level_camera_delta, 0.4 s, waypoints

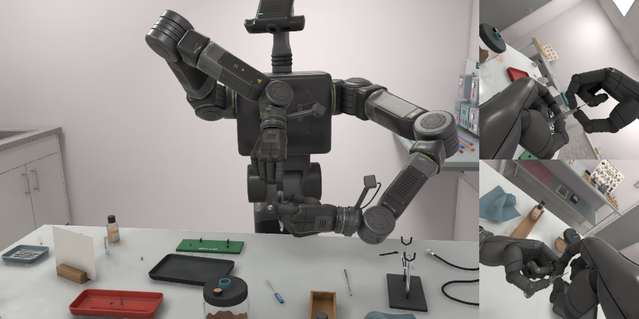R 74 306 931, 1 100 -5, -23 -4 -97, 0, tips 17 36 106, 21 54 108, 7 45 63, -10 43 56, -22 42 51. L 71 325 939, -70 -21 68, 70 -2 72, 0, tips 17 -36 106, 19 -55 108, 7 -45 62, -11 -43 55, -23 -42 51. Base. Camera 502, -1 24 97, 100 4 0

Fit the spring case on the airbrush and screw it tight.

R500500501501528501500t503507497i500493496m500500500r500500500l501499501 L500500500500500500500t503481489i505521482m500500499r500500500l501500499
